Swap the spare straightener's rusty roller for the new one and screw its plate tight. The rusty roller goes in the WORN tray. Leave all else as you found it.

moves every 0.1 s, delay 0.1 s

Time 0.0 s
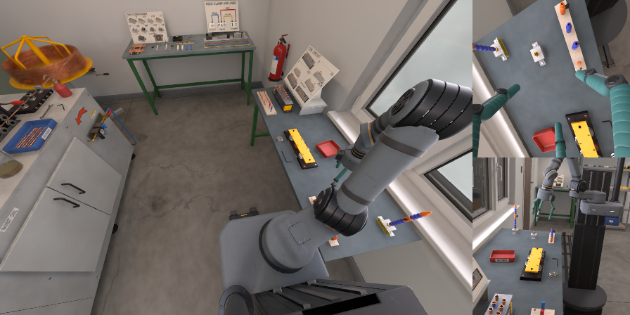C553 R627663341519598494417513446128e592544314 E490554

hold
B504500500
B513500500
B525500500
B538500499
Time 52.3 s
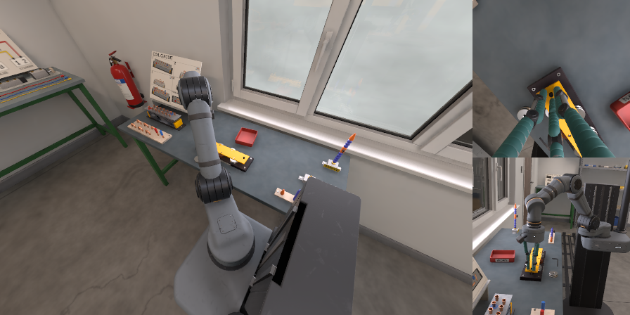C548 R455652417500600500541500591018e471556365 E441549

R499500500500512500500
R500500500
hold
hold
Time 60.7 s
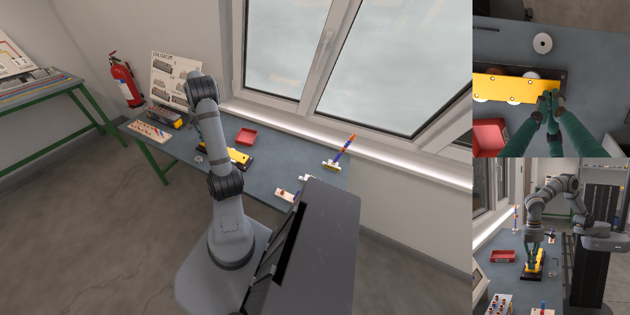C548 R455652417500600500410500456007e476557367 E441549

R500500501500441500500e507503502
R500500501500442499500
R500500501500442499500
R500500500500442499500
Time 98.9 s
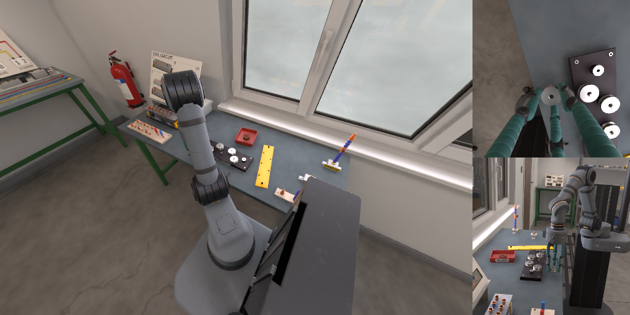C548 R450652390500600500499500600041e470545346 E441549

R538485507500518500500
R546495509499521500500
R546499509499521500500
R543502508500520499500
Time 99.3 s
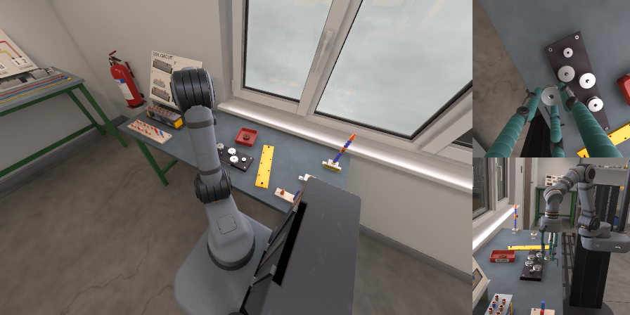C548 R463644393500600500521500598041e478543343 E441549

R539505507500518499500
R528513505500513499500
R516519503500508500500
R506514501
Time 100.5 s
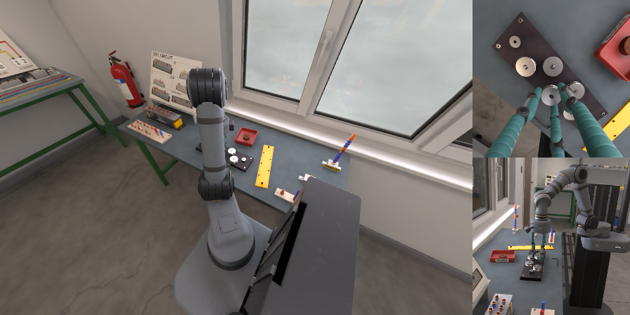C548 R481652397500600500548500588041e485544348 E441549

R501509500
R500510500
R500509500
R500506500
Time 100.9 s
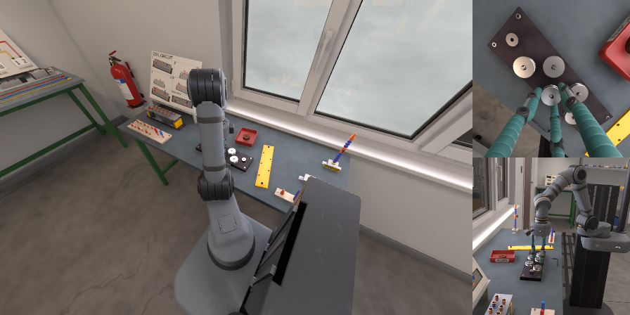C548 R481656397500600500548500587041e484545350 E441549

R500503500
hold
R500500500
hold
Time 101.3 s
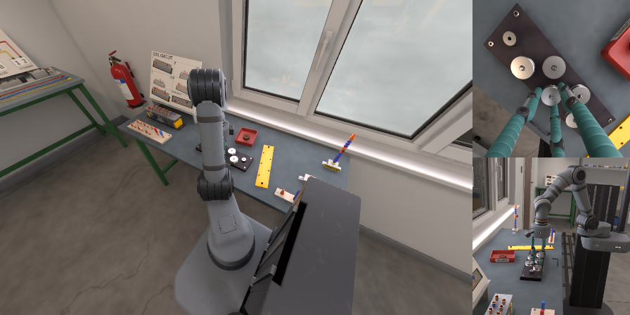C548 R481657397500600500548500588041e484546351 E441549

R500500500500500500514
hold
hold
hold
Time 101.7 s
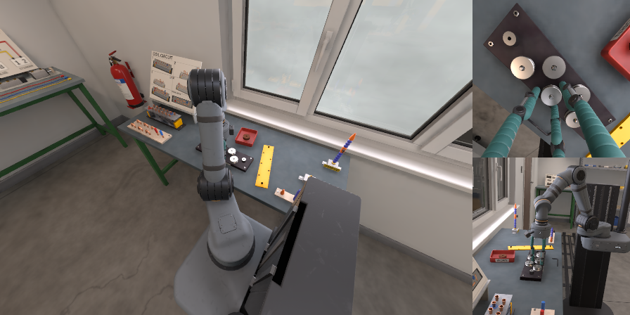C548 R481657397500600500548500588054e484546351 E441549

R500498500
R500487500
R502474500500501500540
R512467497500507500540e511492482
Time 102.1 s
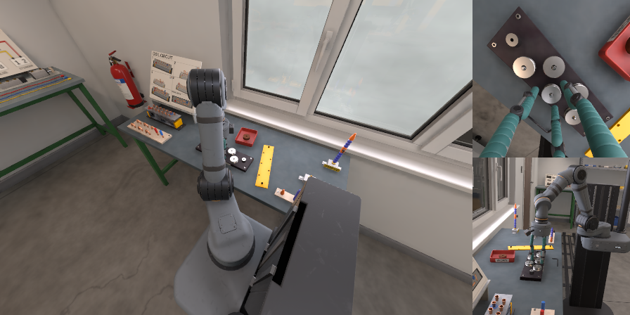C548 R481654396500600500549500587056e484545350 E441549

R524469495500516500540
R537480492499524501536
R546491490499530501500
R551497489499533500500
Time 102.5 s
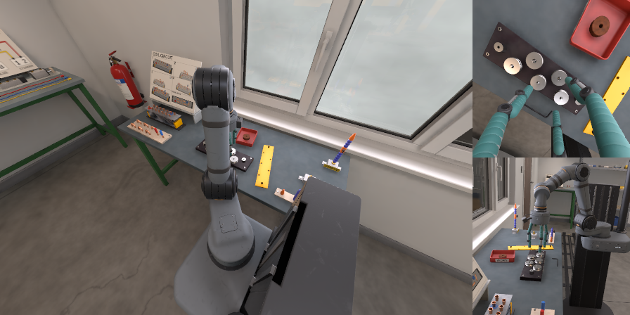C548 R492643394500600500570500571085e490542342 E441549

R551499489500534500500
R550500488500534499500
R550500488499533499500
R550502489499532500500
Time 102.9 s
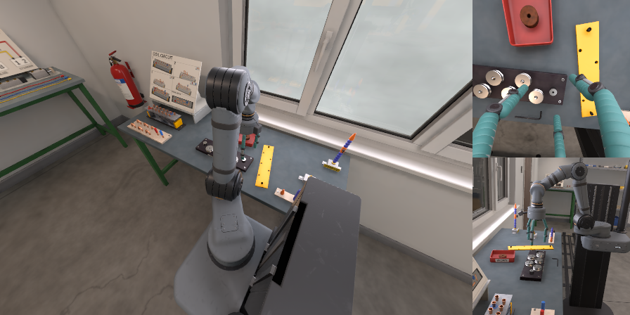C548 R514642390500600501596500528100e498541340 E441549

R550505490500532500500
R544513490500529499500
R535522492500523499500
R520530496500513499500
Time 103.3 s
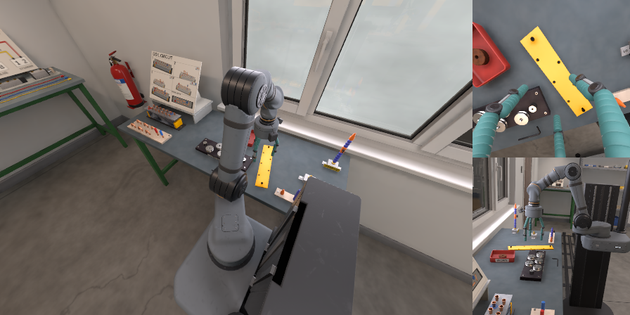C548 R534646386499600500599501483100e507542342 E441549

R506532499
R499521500
R498507500500499499500
hold
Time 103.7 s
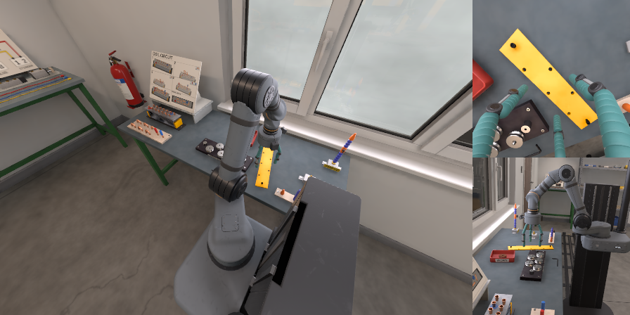C548 R537657385500600500597500476100e513545347 E441549

hold
hold
hold
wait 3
R500508501
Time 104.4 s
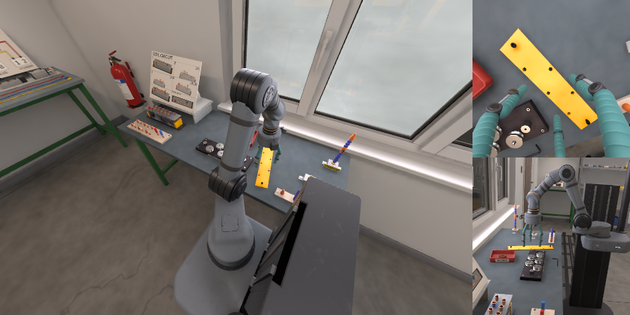C548 R537657386500600500597500476100e512545347 E441549

R500516502
R500516501
R500512500
R500506500
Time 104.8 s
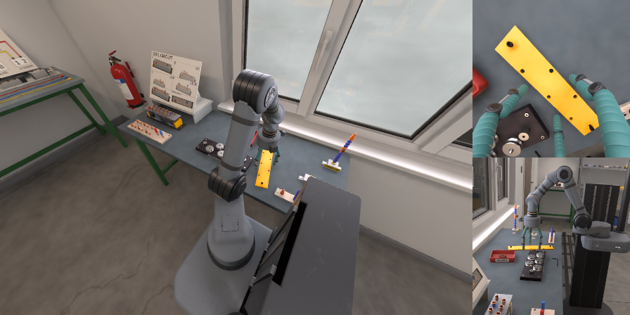C548 R537662386500600500597500476100e514547350 E441549

hold
hold
R500500500500500500470
R500500500
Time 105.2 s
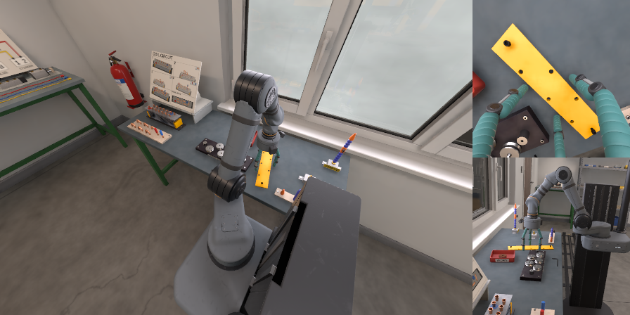C548 R537663386500600500597500476100e514548351 E441549

hold
hold
hold
hold
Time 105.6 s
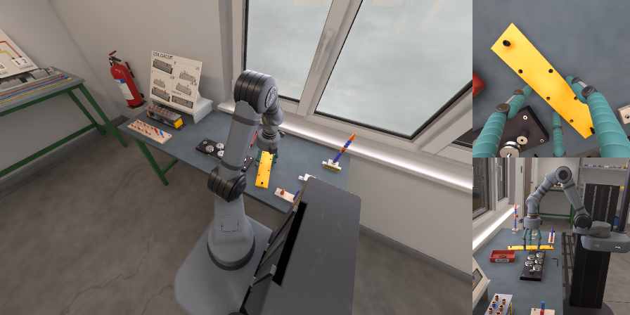C548 R537663386500600500597500476085e514548351 E441549

hold
hold
R500486501
R500470501
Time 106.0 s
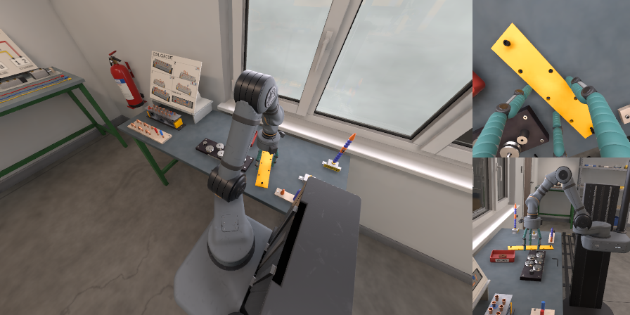C548 R537663386500600500597500476084e514548351 E441549

R498456500500498500500e489487477
R491453501500494500500e487488477
R475465506500483500500
R457482512500471500500
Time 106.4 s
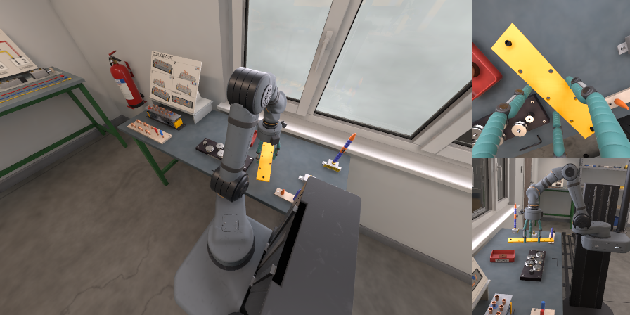C548 R535647386500600500598500480084e509543343 E441549

R447493514499465500500
R446497514499465500500
R448499514500465500500
R447500513501465501500
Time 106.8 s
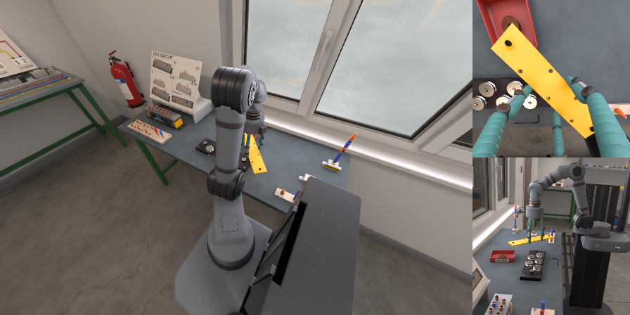C548 R515642391501600499596499527084e500542341 E441549

R448500513501466501500
R449502513500467500500
R453507512500469500500
R459513511500472501500
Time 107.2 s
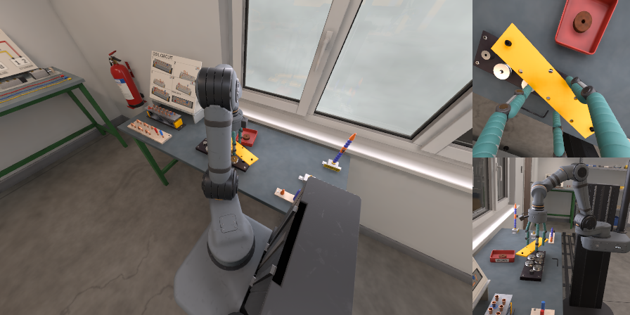C548 R493643396501600500570500572084e490543344 E441549

R475520507501483501500
R491524503
R501516500
hold
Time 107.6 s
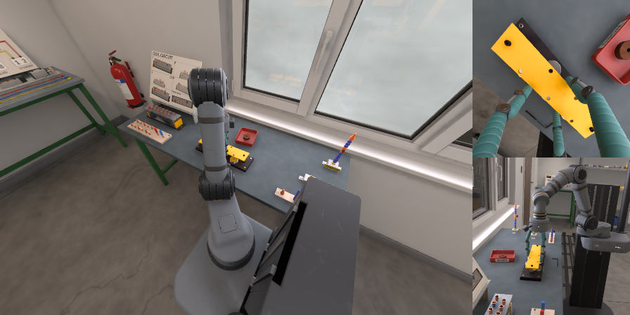C548 R481651399500600500547500588084e485545350 E441549

hold
hold
hold
hold
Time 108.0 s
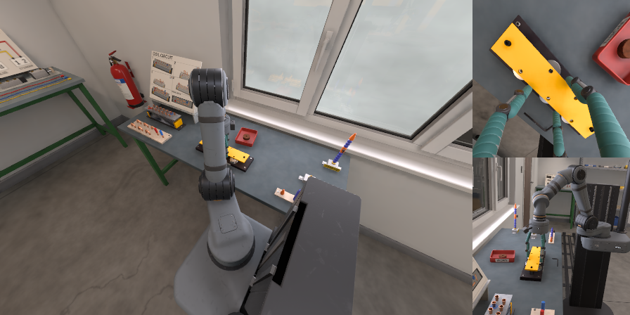C548 R482652399500600500548500588084e485545350 E441549

hold
R500500499
hold
R499501499
R500501500
R500501500
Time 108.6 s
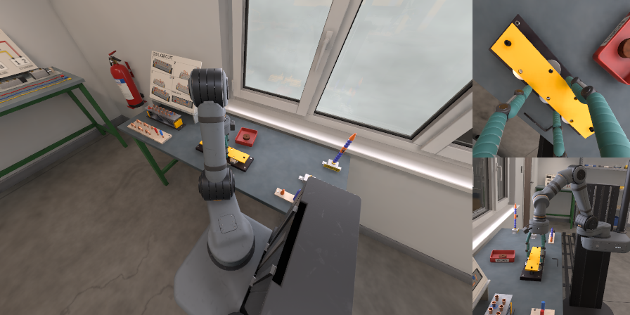C548 R481653399500600500548500588084e485545350 E441549

R500501500
R500501500
R500502500
R500502500
